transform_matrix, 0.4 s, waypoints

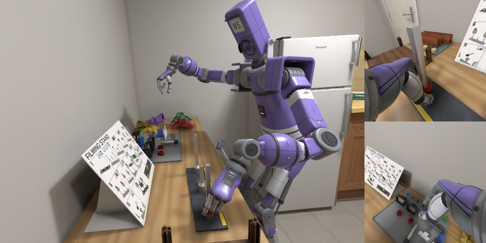R 527 -289 1162, 0 26 -97, 100 0 0, 11, tips 15 28 124, 15 65 125, 6 43 74, -10 41 65. L 539 411 853, 34 -29 -89, -65 -76 0, 29, tips 15 -16 124, 15 -77 125, 7 -43 74, -10 -40 66. Base. Camera 737 929 1283, -24 -94 -25, -96 26 -6
right matrix: 0.001 1.000 0.003 0.527 0.966 -0.002 0.257 -0.289 0.257 0.003 -0.966 1.162; gripper: 0.011; thumb: 0.015 0.028 0.124; index: 0.015 0.065 0.125; middle: 0.006 0.043 0.074; ring: -0.010 0.041 0.065
left matrix: 0.679 -0.651 0.340 0.539 -0.582 -0.759 -0.292 0.411 0.448 0.001 -0.894 0.853; gripper: 0.029; thumb: 0.015 -0.016 0.124; index: 0.015 -0.077 0.125; middle: 0.007 -0.043 0.074; ring: -0.010 -0.040 0.066
base: 0.000 0.000 0.000

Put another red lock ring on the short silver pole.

right index: 0.016 0.065 0.125; ring: -0.010 0.041 0.066
left matrix: 0.655 -0.685 0.320 0.508 -0.616 -0.729 -0.299 0.428 0.438 -0.001 -0.899 1.001; thumb: 0.014 -0.015 0.124; index: 0.015 -0.078 0.125; ring: -0.010 -0.040 0.065
